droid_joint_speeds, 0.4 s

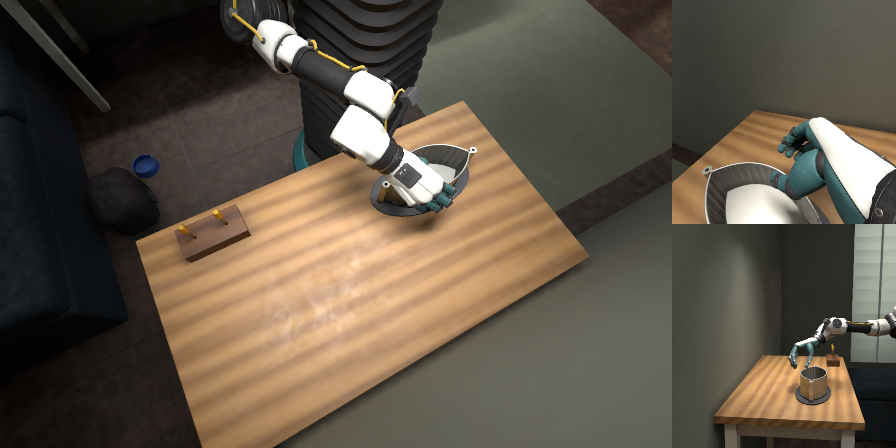R joints -5 36 103 62 -41 20, 475 -290 114, 22 64 -73, 97 -19 12, 29, tips 15 25 124, 21 68 125, 4 69 125, -13 70 121, -28 71 109. Torso joints 432. Base. Camera 545 -677 693, -24 27 -93, 68 73 3

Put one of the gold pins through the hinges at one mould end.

[-0.10, 0.34, 0.23, -0.43, -0.16, 0.56, 0.70, 0.000, 0.000, 0.000, 0.000, 0.000, 0.000, 0.000, 0.000, 0.000, 0.002, 0.000, 0.000, 0.000, 0.000, 0.000, 0.000, 0.000, 0.000, 0.000]
